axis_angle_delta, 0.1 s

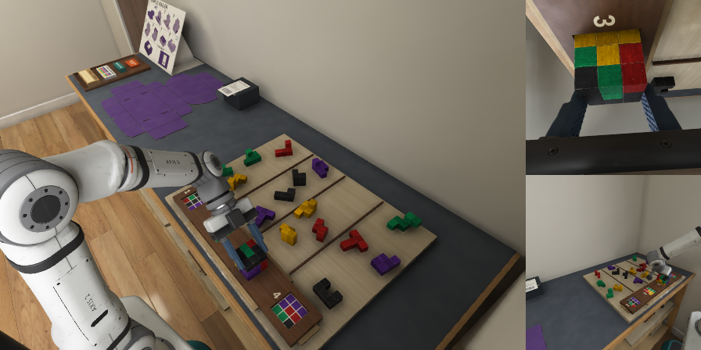R 367 -89 88, -16 -69 -71, 97 -23 0, 56. Camera 88 -397 725, 54 49 -69, 62 -78 -6

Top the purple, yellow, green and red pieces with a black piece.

position: -0.1 0.0 -0.1; gripper: 7.2
